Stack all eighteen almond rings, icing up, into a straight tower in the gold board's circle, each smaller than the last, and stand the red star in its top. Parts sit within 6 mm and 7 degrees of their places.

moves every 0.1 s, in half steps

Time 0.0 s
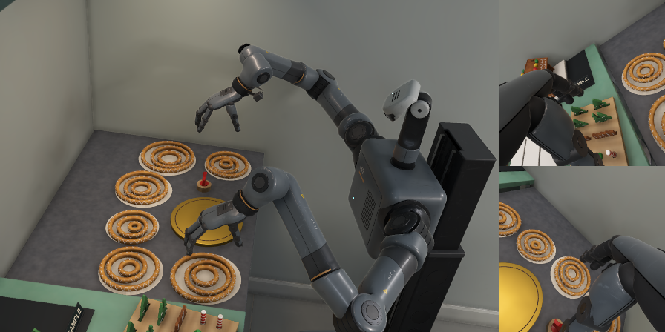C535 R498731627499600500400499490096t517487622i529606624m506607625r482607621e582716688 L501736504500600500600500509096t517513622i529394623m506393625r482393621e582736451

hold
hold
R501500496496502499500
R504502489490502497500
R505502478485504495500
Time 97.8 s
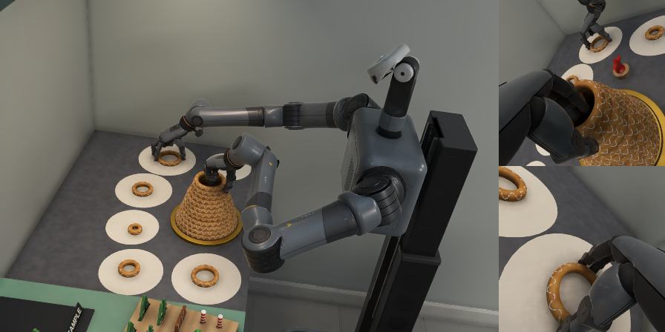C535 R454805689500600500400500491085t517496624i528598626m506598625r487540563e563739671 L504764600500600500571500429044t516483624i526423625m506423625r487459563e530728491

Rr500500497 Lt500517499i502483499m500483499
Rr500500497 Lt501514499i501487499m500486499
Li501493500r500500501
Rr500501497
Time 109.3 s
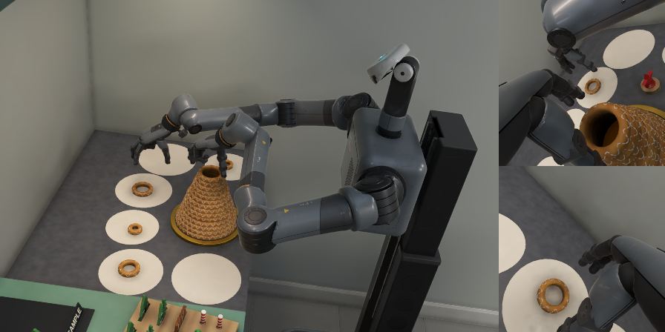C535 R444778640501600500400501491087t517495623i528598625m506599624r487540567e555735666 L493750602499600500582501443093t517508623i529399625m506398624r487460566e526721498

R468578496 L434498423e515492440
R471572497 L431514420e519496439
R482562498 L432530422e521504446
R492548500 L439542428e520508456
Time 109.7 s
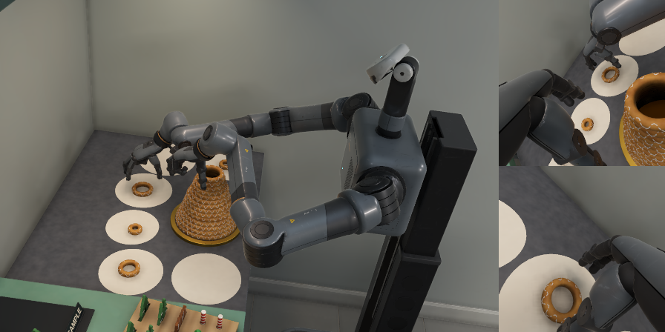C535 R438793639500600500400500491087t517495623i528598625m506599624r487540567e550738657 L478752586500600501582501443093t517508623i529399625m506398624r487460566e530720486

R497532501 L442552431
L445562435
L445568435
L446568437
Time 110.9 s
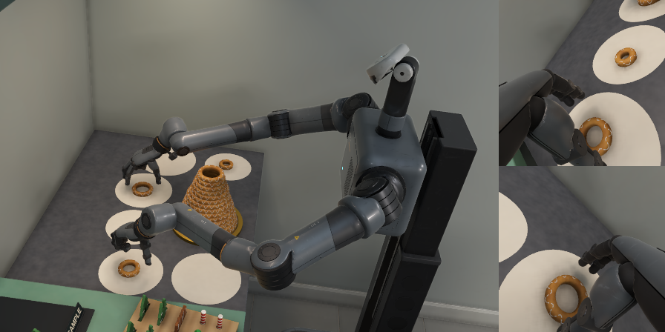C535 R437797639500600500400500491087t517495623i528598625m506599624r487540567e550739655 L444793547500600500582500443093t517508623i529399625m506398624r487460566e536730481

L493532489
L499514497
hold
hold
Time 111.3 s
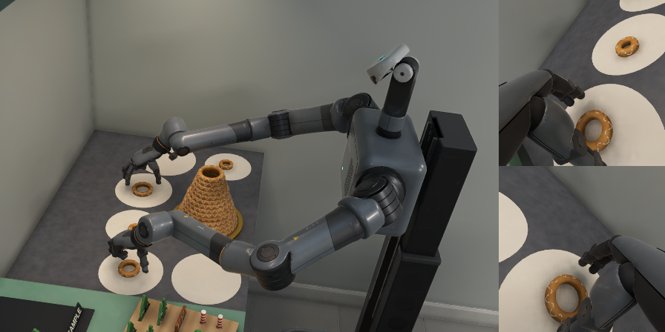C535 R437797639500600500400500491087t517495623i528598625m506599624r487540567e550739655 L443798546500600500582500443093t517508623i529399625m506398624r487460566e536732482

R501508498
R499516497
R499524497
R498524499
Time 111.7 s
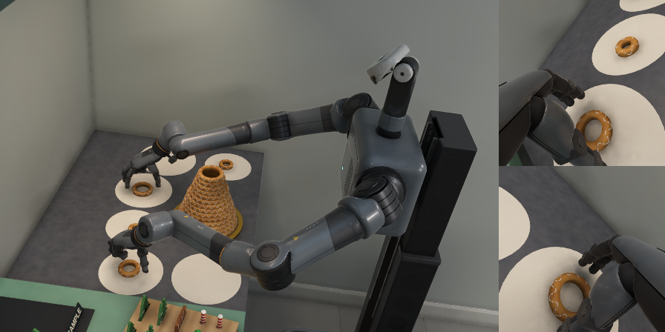C535 R437801639500600500400500491087t517495623i528598625m506599624r487540567e550740654 L443798546500600500582500443093t517508623i529399625m506398624r487460566e536732482

R500520500
R502516501
R502512501
hold
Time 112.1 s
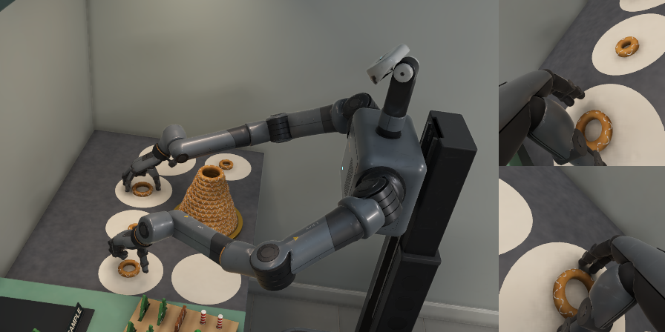C535 R437804639500600500400500491087t517495623i528598625m506599624r487540567e549741652 L443798546500600500582500443093t517508623i529399625m506398624r487460566e536732482

R500502500
hold
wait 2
R500500500
R500502500
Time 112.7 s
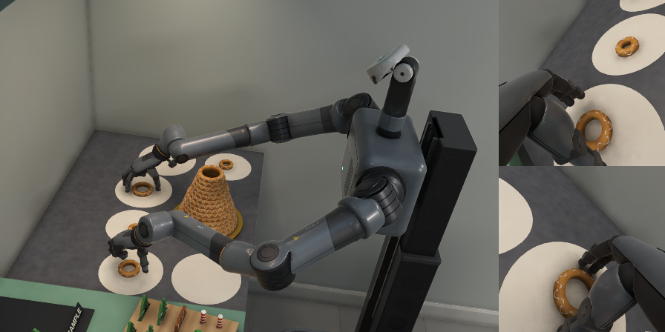C535 R437805639500600500400500491087t517495623i528598625m506599624r487540567e549741652 L443798546500600500582500443093t517508623i529399625m506398624r487460566e536732482

hold
R500502500
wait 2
Rt500503500i500498500m500497500
Rt500509500i499492500m500491500
Rt500512500i499489500m500487500
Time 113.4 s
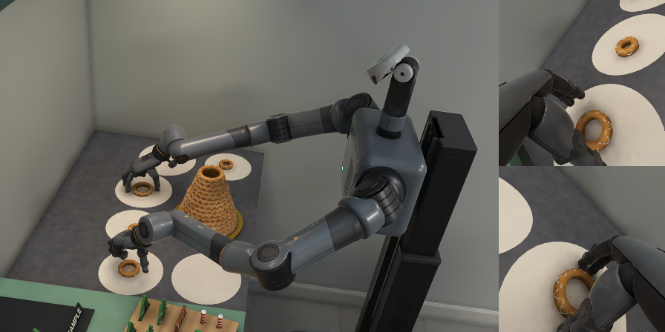C535 R437805639500600500400500491080t517499624i528595625m506596624r487540567e549741652 L443798546500600500582500443093t517508623i529399625m506398624r487460566e536732482

Rt500511500i499489500m500488501
Rt500503500i500499500m500498500r500500499
Rt501507500i500499500m500498500r500500497
Rt501513500i500497500m500495499
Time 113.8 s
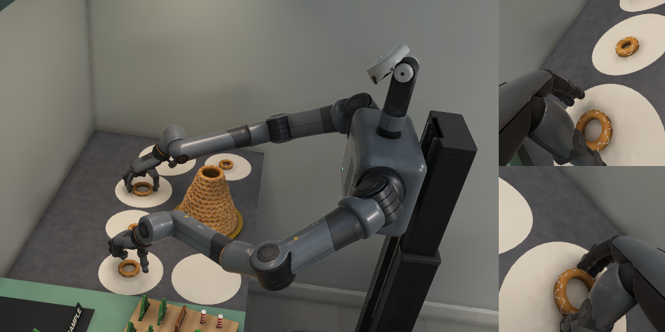C535 R437805639500600500400500491067t517506623i527589625m506590624r487540565e549741652 L443798546500600500582500443093t517508623i529399625m506398624r487460566e536732482

Ri500495500r500500497
R500498500t500514500i499492500m500491500r500500497
R500488500r500500497
R502474501r500500497
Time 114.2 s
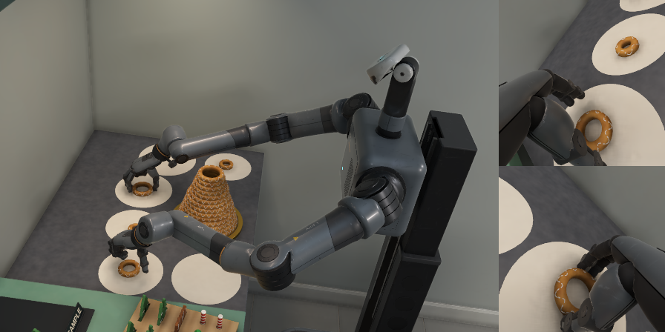C535 R437804639500600500400500491066t516506624i527588625m506589625r487540562e549741652 L443798546500600500582500443093t517508623i529399625m506398624r487460566e536732482

R503454499m500492499r500500497e505486525
R508438494500502500500e508482534
R523424486t501514499i500494500r500501497
R539416477500504500500
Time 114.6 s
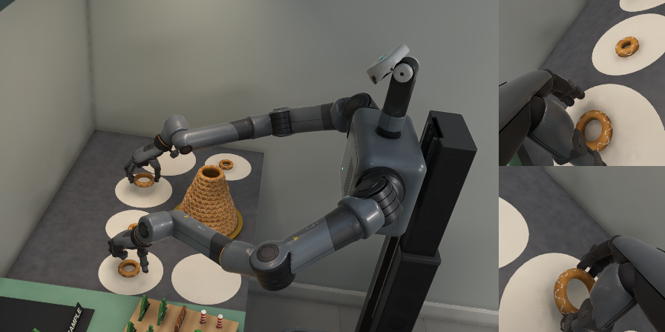C535 R439792638500600500400500492065t516506624i527588625m506588625r487541559e552738659 L443798546500600500582500443093t517508623i529399625m506398624r487460566e536732482

R547414471500506500500
R552416468r500501499
R554416467501504498500
R554416469501506498500
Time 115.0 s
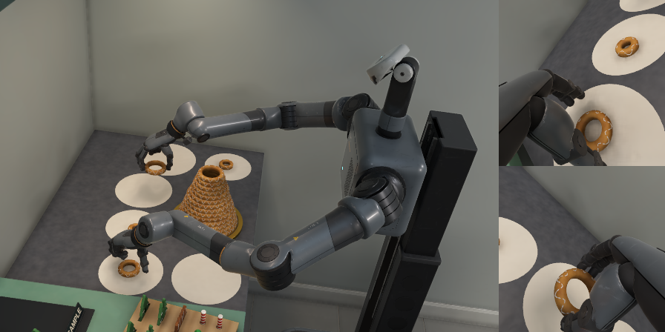C535 R450774631499600500400499496065t516506623i527588625m506588625r487542557e558737668 L443798546500600500582500443093t517508623i529399625m506398624r487460566e536732482

R554416467499508497500
R554418467499508497500
R557420465498506499500e507480519
R562424463500506500500
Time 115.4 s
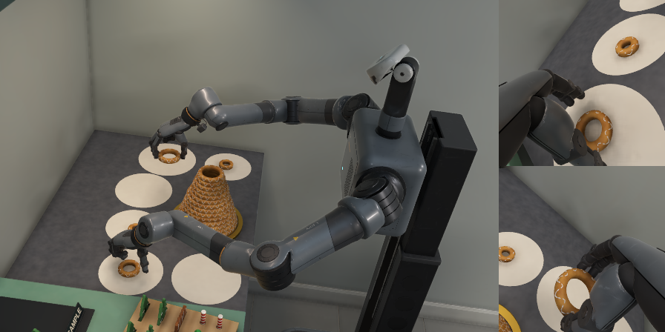C535 R462756624499600500400499501065t516506623i527588625m506588625r486542557e560734673 L443798546500600500582500443093t517508623i529399625m506398624r487460566e536732482

R569436459501506498500
R578450453501506498500
R583468449499506497500
R586484447499506497500
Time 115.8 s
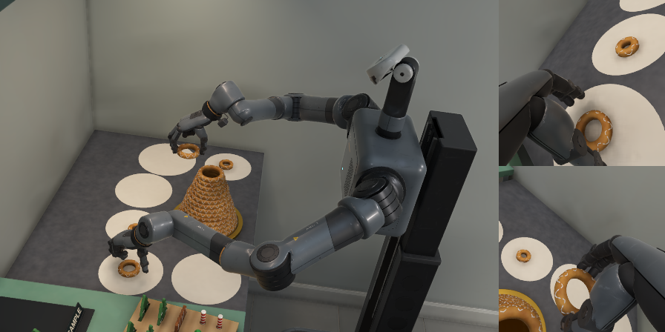C535 R479745615499600500400499506065t516506623i527588625m506588625r486542557e562733675 L443798546500600500582500443093t517508623i529399625m506398624r487460566e536732482

R580498452t502515500r500501500
R570508457501502498500
R549520469
R529524482500502500500
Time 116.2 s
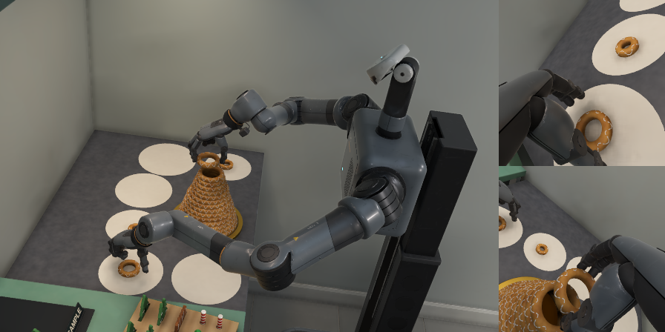C535 R493746606499600500400499508065t517506624i527588625m506588625r486543557e564736674 L443797546500600500582500443093t517508623i529399625m506398624r487460566e536732482

R513518492
R505506497
hold
hold
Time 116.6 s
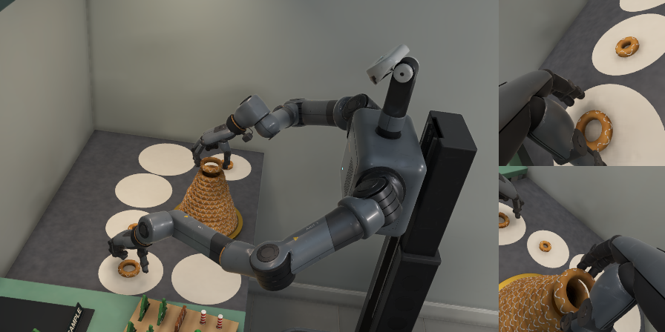C535 R495749605499600500400499509065t517506624i527588625m506588625r486543557e565737674 L443798546500600500582500443093t517508623i529399625m506398624r487460566e536732482

R500504500501500498500 L496506501t500496500i500502499m500504500
R500508500 L492514504t500494500i500504499m500506500
R501512498502500501500 L494522505t500495500i500504499m500506500
R503514499 L497524501t500496500i500505500m500505500
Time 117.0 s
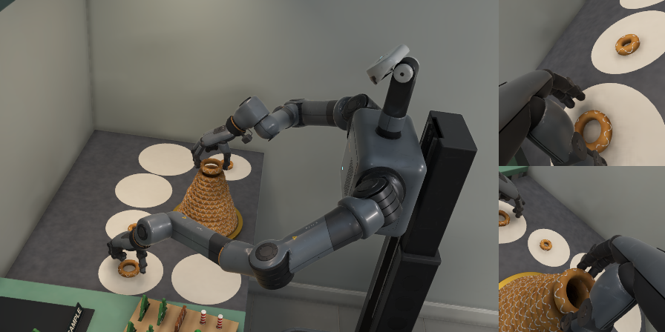C535 R495751605500600501400500509065t517506624i527588625m506588625r486543557e565738674 L442800547500600500582500443083t517502624i528403624m506403624r487460566e535733484

R502514501502500501500 L501522498t500496501
R502514501e505498504 L503516499t500498500
R500512500e505496506 L502510501
R500508500 L499506502
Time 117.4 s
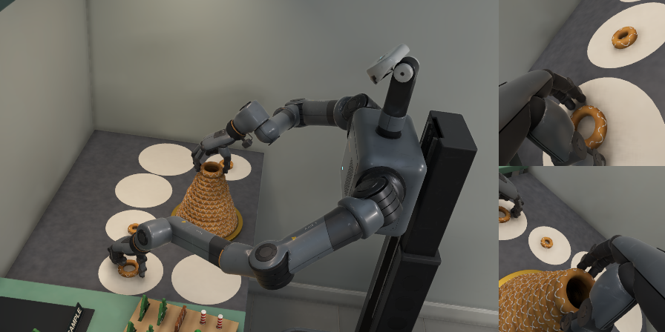C535 R495753605500600502400500509065t517506624i527588625m506588625r486543557e566738675 L442804547500600500582500443077t517499624i528407625m506406624r487460566e536734485

Lt500501500
hold
R500500500
Lm500500501
hold
L501502498
Rt500514499 L501504498m500499500
hold
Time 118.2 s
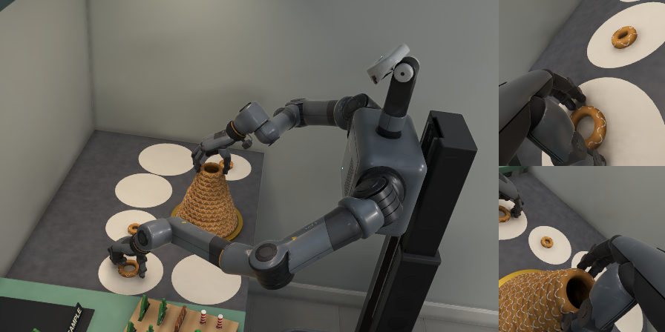C535 R495754605500600502400500509065t517506623i527588625m506588625r486543557e566738675 L442804547499600500582501443077t517500624i528407625m506407625r487460566e536735485

hold
Rt500507500i500497500m500496499 L500504500t500496500i499506500m500505500
Rt501500500i500501500m500499500 Lt500490500i499512500m500511500
Rt501499500m500501500 Lt500489500i499512500m500512500
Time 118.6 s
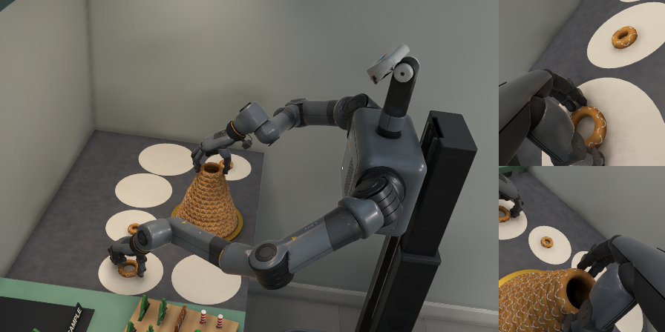C535 R495754605500600502400500509068t517505623i527589625m506589624r486543557e566738675 L442804547499600500582501443064t517494624i527415625m506412624r487460566e536735485

Rt500499500i500502500m500502500 Lt500490500i500505500m500511500
Rt500499500i500502500m500502500 Lt500501500m500505500
Rt500498500i500503500m500503500 Lt500499500i500502500m500501500
Rt500492500i501507500m500507500r500498504 Lt500494500i500504500m500503500r500500499
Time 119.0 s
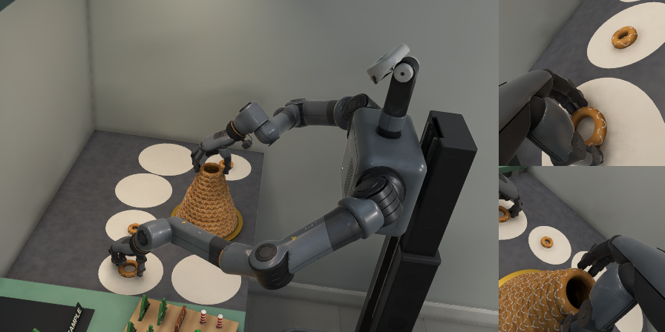C535 R495754605500600502400500509073t517503623i528592625m506592624r486543557e566738675 L442804547499600500582501443059t517492624i527418625m506416625r487460566e536735485

Rt500493500m500506500r500497506 Lt501488499i500506499m500505499r500500497
Rr500498507 Lt501487499i500506499m500506499
Rr500499505 Lt501487499i499508500m500508499r500500497
R500494500r500500504 L501496498t501486499m500508499r500500497
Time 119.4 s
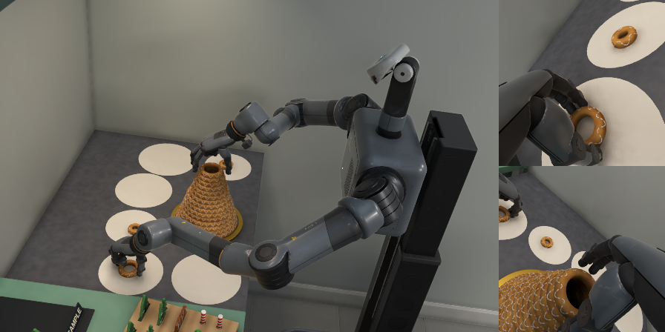C535 R495754605500600502400500509085t517496623i528597625m506597624r487540565e566738675 L442804547499600500582500443056t517490624i527419625m506417624r487460563e536735485

R500480500498500499500 L501486498i499509500
R501468511496502501500 L501466503r500500497
R506458529497506501500 L504446508
R510464555500514500500 L514432517i499508499r500499497
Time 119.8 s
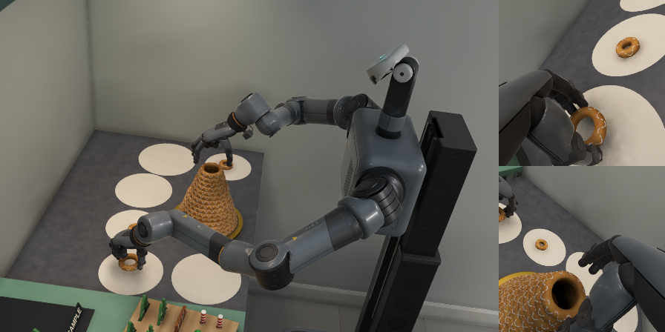C535 R496747609499600500401499512085t517496623i528597625m506597624r487540566e566736676 L443796547500600500582500443056t517491624i527419625m506418624r487459559e536732483

R514480584500522500500 L528422532
R516498602500528500500 L538420546
R517514606500532500500 L546422554r500499499e496472486
R516526602501536498500 L548426555
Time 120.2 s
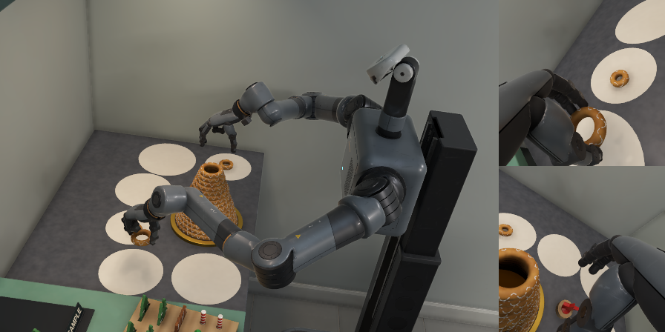C535 R499747630499600499406500533085t517496623i528597625m506597624r487540566e579735684 L452779557499600500582500443056t517491624i527420625m506418624r487458557e536727479

R516536595503538499500 L548428555
R514544590502538501500 L548426555
R514548584502538501500 L550426555
R512548581500538500500e545500510 L549426557
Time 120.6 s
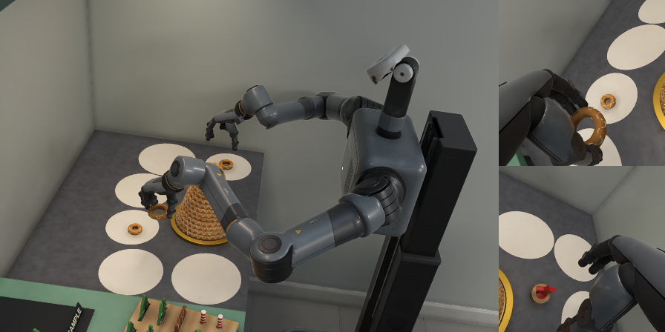C535 R502757649500600500419500558085t517496623i528597625m506597624r487540566e591735688 L462764569500600500582500443056t517491624i527420625m506418624r487458557e534723479

R512550581501538498500e541500509 L548426559
R513550579503536499500e536502505 L547430557
R512552581502538501500 L551430558
R514552584502538501500 L554436561
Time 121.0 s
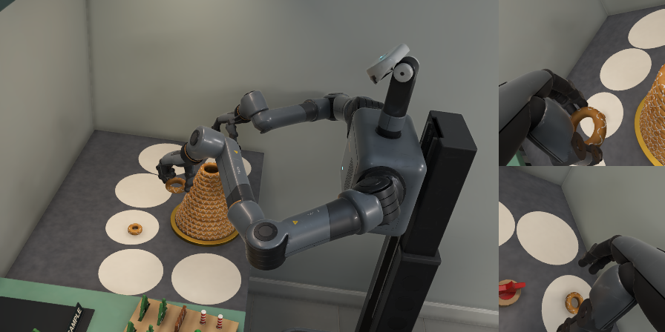C535 R505768667500600500438500579085t517496623i528597625m506597624r487540566e600736689 L473749581500600500582500443056t517491624i527420625m506418624r487458557e530718484

R515552584500538500500 L559446567
R514560584500536500500 L561460572e480482544
R513570579502534501500 L565474575e480484550
R510578562502530501500 L563490572
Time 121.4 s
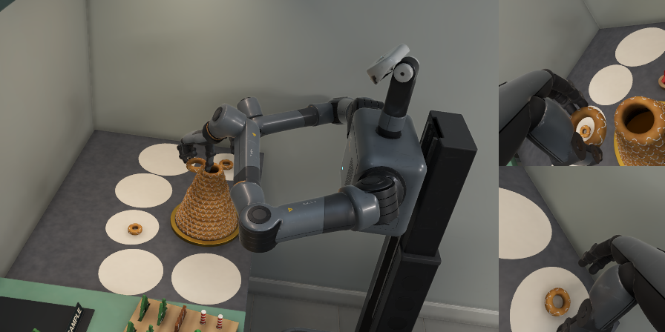C535 R507782685500600500461500592085t517496623i528597625m506597624r487540566e605739688 L487741597500600499582500443056t517491624i527420625m506418624r487458557e526714493

R506582535500526500500e498524487 L559504567503500499500
R502576513500520500500 L545514552
R501560503502512501500 L530522532
R501536498502506501500 L516522516500500500500
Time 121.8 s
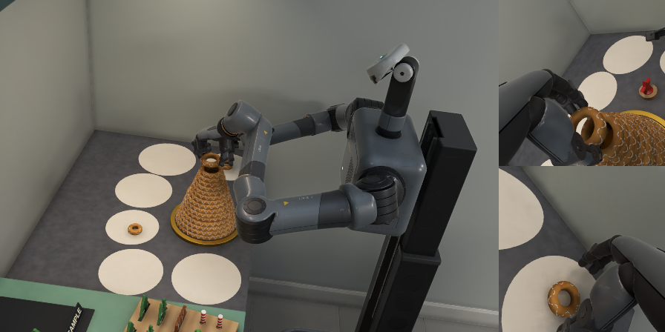C535 R508797688500600500473500596085t517496623i528597625m506597624r487540566e604744685 L495745607500600500582500443056t517491624i527420625m506418624r487458557e524716502

R501514498
hold
hold
L500500500
R498504499t500507500i500495500m500495500 L500502500
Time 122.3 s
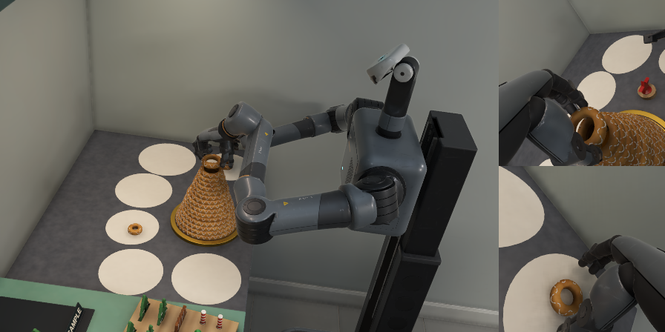C535 R508798688500600500473500596084t517496623i528597625m506597624r487540566e604745685 L496746607500600500582500443056t517491624i527420625m506418624r487458557e524717503

R496516501 L500506500
R496524501t500506500i500495500m500495500 L502512501
R498524499i500499500m500499500 L502514501499500502500
R500522500t500506500i500497500m500497500 L500516500
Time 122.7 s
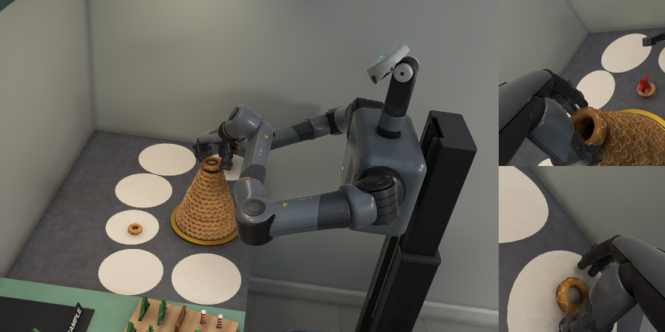C535 R507802688500600500473500596072t517504623i528592625m506592624r487540566e603747683 L496748607499600500582500443056t517491624i527420625m506418624r487458557e525718503

R500520500t500501500 L500516500
R502514501t500503500m500498500 L500512500
R500508500t500498500m500499500 L500508500
R500504500m500499500 L500506500
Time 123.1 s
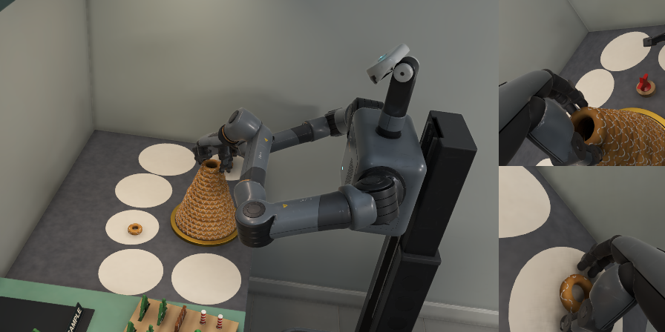C535 R507805688500600500474500596067t517506623i527589625m506590624r487540566e603748683 L496751607499600500582500443056t517491624i527420625m506418624r487458557e525719502

hold
hold
hold
Rt500507500i499494500m500494500 Lt500493500i500504500m500503500
Rt500512500i499489500m500489500 Lt500499500i500501500m500501500
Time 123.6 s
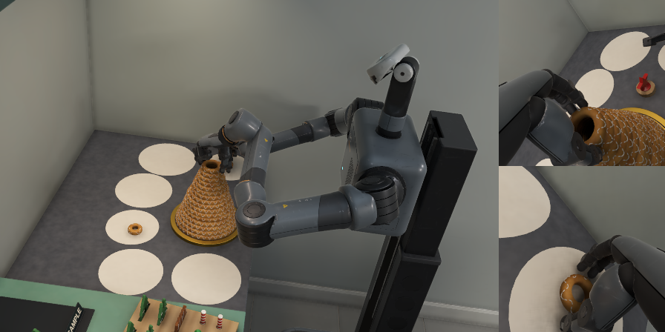C535 R507805688500600500473500596062t517508623i527586625m506587624r487540566e603748683 L496751607499600500582501443057t517491624i527419625m506417625r487458557e525719502

Rt500513500i499488500m500488500 Lt500501500i500499500m500499500
Rt500501500i500499500m500499500 Lt500501500i500498500m500498500
Rt500505500i500499500m500500499r500500499 Lt500501500i500498500m500498500
Rt501510499i500497499m500497499r500500497 L500500500t500502500i500497500m500497500
Rt501513499i500494500m500495500 Lt500508500i501490500m500492500r500501504
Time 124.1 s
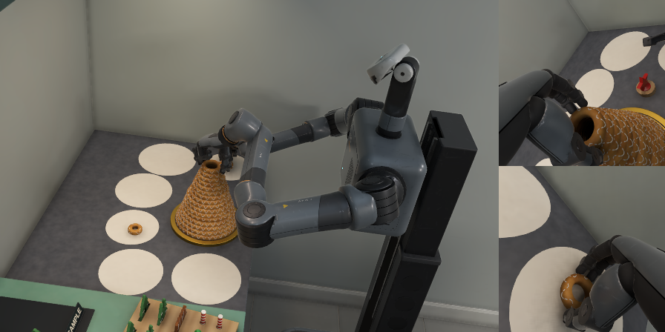C535 R507805688500600500473500596050t517514623i527580625m506581624r487540565e603748683 L496751607499600500582501443062t517494624i527417625m506415625r487458557e525719502

Rm500495500r500500497 Lt500506500r500502506
Rt501513498i499492499m500493499r500500497 Lr500502506
Lr500501505
R500496500i499492499r500500497 L500492500r500500504
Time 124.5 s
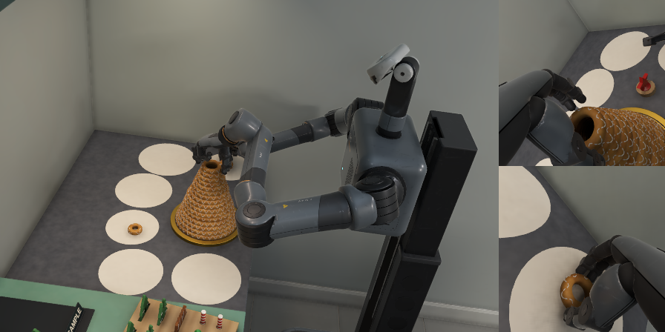C535 R507805688500600500473500596048t517515623i527579624m506580624r487540561e603748683 L496751607499600500582501443075t516499624i528408625m506408625r487460564e525719502

R500482500t501513498 L500480500
R500460500r500501497e499484510 L490468497
R500440500e498478514 L474458490t500499500
R499420497e497474516 L449464482
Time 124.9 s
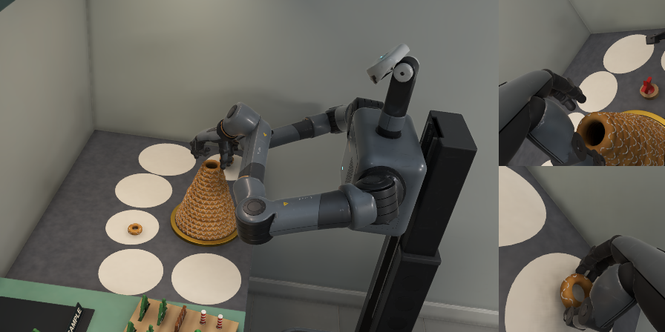C535 R507797688500600500473500596047t517515623i527579624m506579624r487541558e603745685 L493745606499600500582501443076t516500624i528408625m506408625r487460566e524716502

R498406493500496500500r500501499 L424482474
R495402475501490498500 L407504469
R493412450501480498500 L406528466
R489422429500472500500 L413550469
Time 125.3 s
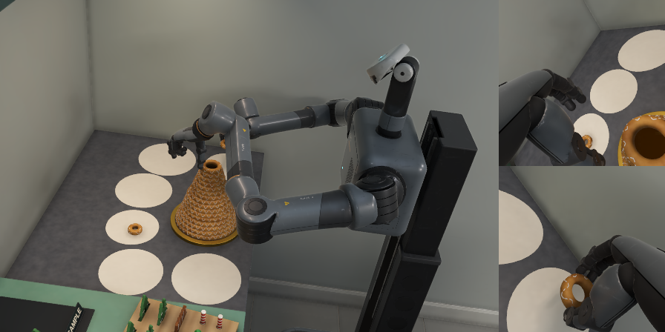C535 R507778682500600500466500594047t517515623i527579624m506579624r487542557e602740687 L475745600500600500582500443075t517499624i528408625m506408625r487460566e524715501

R488430419498466499500e475484505 L424570474e504520499
R486436416498464499500e471484506 L436582478e505524504
R488440419500462500500 L441590480e506532506
R489444423500462500500 L445592483e506534514
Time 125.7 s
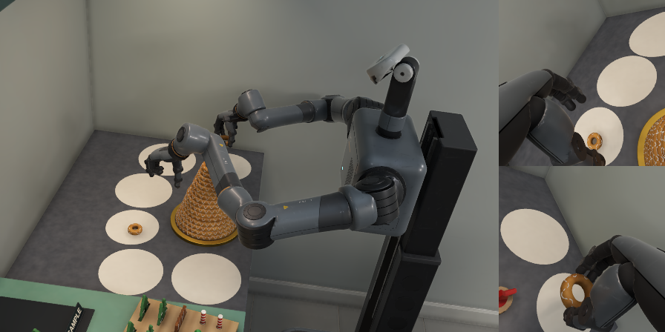C535 R504764665500600500443499582047t517515623i526579624m506579624r487542557e596737688 L460761595500600500582500443075t517499624i528408625m506408625r487460566e525720502

R488446425498462499500 L445594483500500500500e506532521
R489448427498464499500 L445592481e506530527
R489448429498464499500 L447592481e506530533
R489448429498462499500 L452590485e506528540
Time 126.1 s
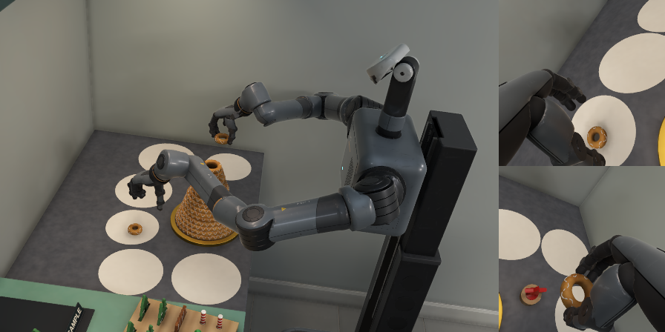C535 R501752649500600500422500563047t517515623i526579624m506579624r487542557e588735687 L448780591500600500582500443075t517499624i528408625m506408625r487460566e526726508

R489450429500462500500 L460584487e507526544
R489450423500462500500 L469572490e508522542
R488454417498462499500 L483558495
R488462410498462499500 L494538498
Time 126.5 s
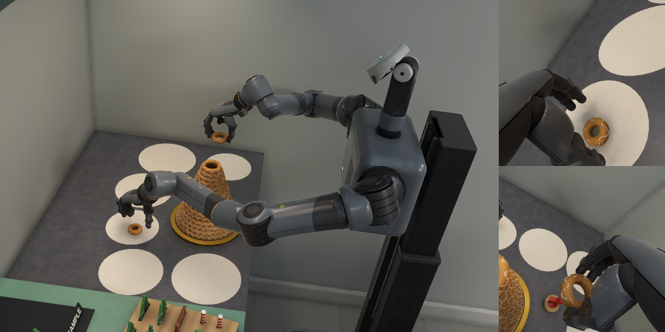C535 R499742633500600500408500539047t517515623i526579624m506579624r487542557e577733684 L441796589500600500582500443075t517499624i528408625m506408625r487460566e528731517

R487472402498464499500
R485484401499468502500 L500502500
R486500405499472502500
R490514426498480499500
